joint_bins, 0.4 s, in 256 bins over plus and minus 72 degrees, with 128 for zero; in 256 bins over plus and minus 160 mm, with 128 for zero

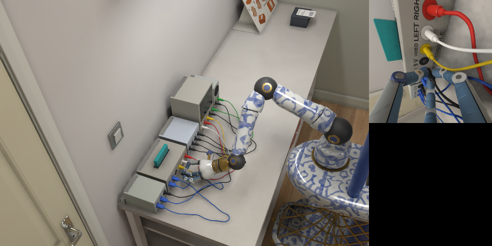R joints 7 64 51 112 25 -59 155, 623 301 871, 85 27 -46, -53 33 -78, 8, tips 0 -13 145, 10 7 145, -9 6 145. Torso joints 512. Base. Camera 68 1230 2287, 35 -61 -71, -90 -43 -8

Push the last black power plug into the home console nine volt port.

128 129 128 127 128 128 128 0 128 133 125 132 125 130 125 125 128 128 128 128 128
